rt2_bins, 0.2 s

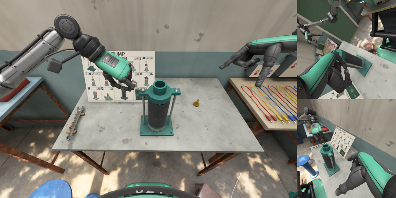R 406 -287 343, -31 45 -84, 82 57 1, 70, tips 15 -12 123, 16 101 125, 7 44 74, -10 41 66, -21 39 60. L 414 92 269, 21 -7 -97, 35 94 1, 5, tips 18 -32 106, 18 -60 108, 6 -45 62, -10 -43 56, -22 -42 51. Base. Head 0 45. Camera 99 0 556, 68 0 -74, 0 -100 0

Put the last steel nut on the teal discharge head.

0 128 128 128 128 128 128 71 128 128 128 128 128 128 128 128 128 128 128 128 128 128 128 118 105 156 130 130 102 255 128 128 128 128 128 128 128 128 128 128 128 128 128 128 128 128 128 128 128 128
